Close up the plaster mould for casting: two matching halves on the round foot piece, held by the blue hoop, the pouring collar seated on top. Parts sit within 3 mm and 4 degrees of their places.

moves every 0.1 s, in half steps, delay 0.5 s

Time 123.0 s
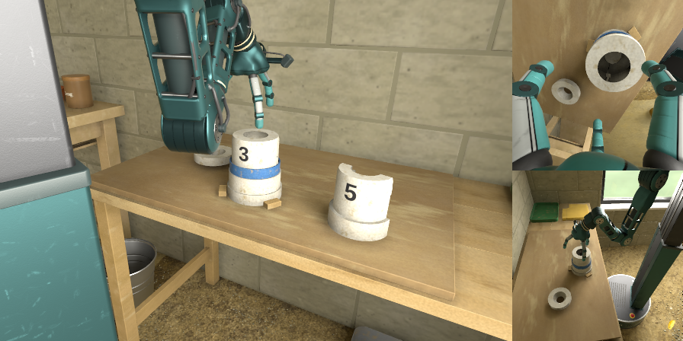C523 R492543454504598517435516426143t500420653i569540653m431540652e471536386

R454554582500476497500
R458570575497478497500
R463580566497480497500
R466586560496482498500
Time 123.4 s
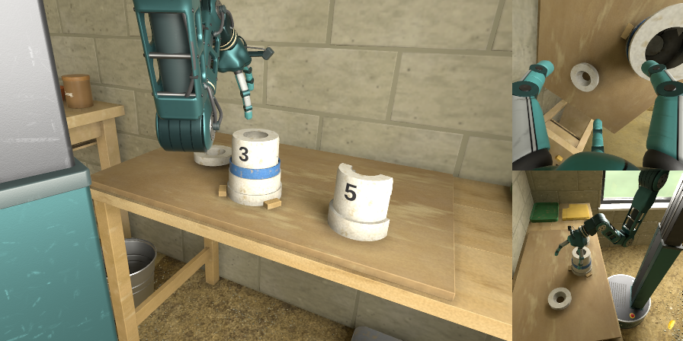C523 R482541472506594535451533419143t500420653i569540653m431540652e468536387

R473588553490486498500
R479588548483490500500
R488576539473494501500
R496564531466496502500
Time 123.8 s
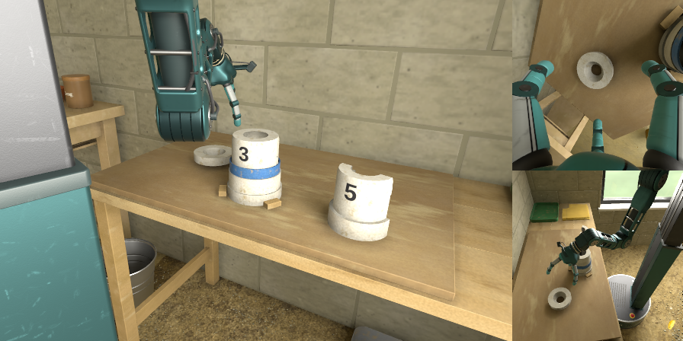C523 R471553489502594534466533412143t500420653i569540653m431540652e466533394

R501550524467498501500
R502542517470500501500
R501524507480500499500
R501506501
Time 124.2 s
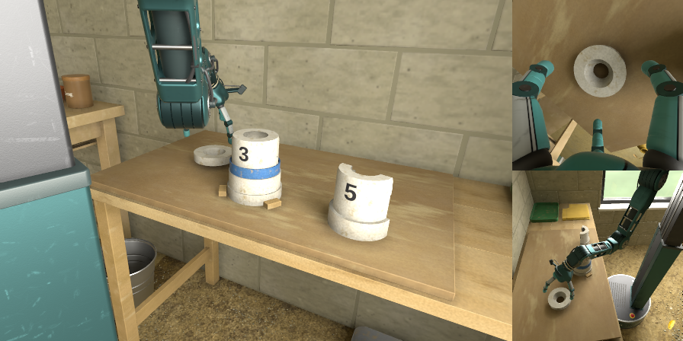C523 R465571499500597524475523406143t500420653i569540653m431540652e465530402

hold
hold
R500512500
R500524500501502501500
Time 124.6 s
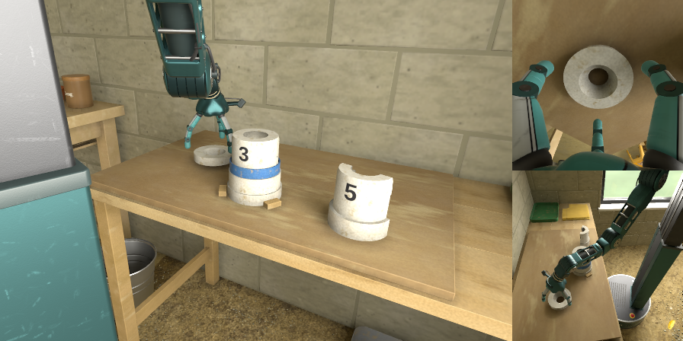C523 R465582504500600501476501403143t500420653i569540653m431540652e464519419

R500528500
R500526500t500502500i498499500m503498500
R500524500t500508500i493496500m508496500
R499522499i498499500m502499500
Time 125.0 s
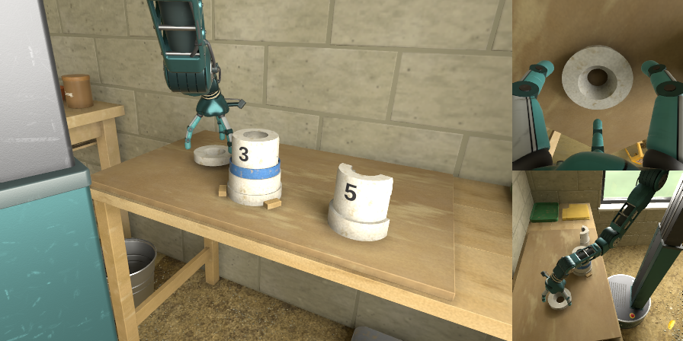C523 R465582503501600500476500403143t500420653i569540653m431540652e464517421

R499514499t500506501i491495502m509495502
R500506500t500497500i499500500m502499500
Rt500500499i498499499m503498499
Rt500501499i503502499m498501499
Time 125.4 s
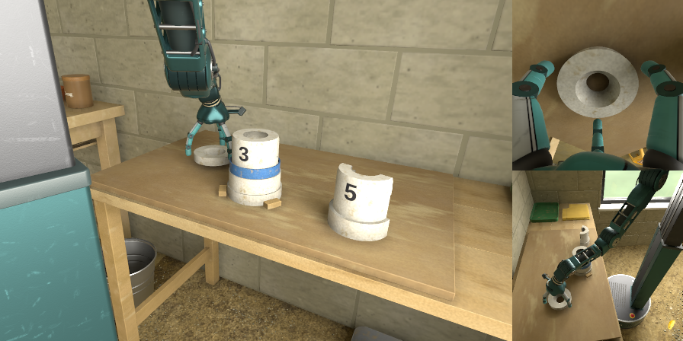C523 R465588503500600500476500403140t500421653i568539653m433539652e464516422

Rt500504499
Rt500505501i494496501m507496501
Rt500514502i479488502m521488501
Rt500523502i468481500m532481499
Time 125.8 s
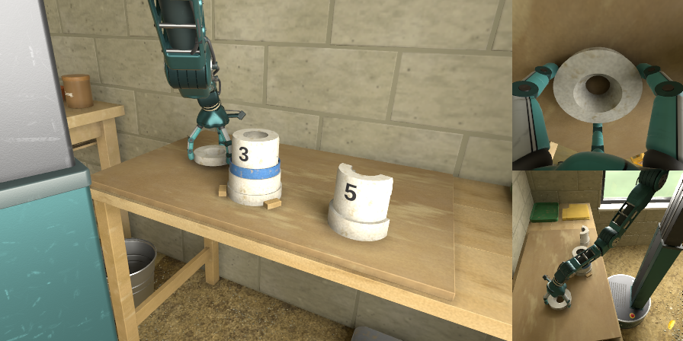C523 R465590503500600500476500403127t500426653i562536654m439535653e464515423

R501496499t500521501i472484500m529483499
R501478499501500501500t500518501i475486501m526485500
R503454497503502500500t500515501i478487501m522487501
R506430489507504499500t500513501i482489501m519489501
R509414478511506500500t500510501i485491501m516490501
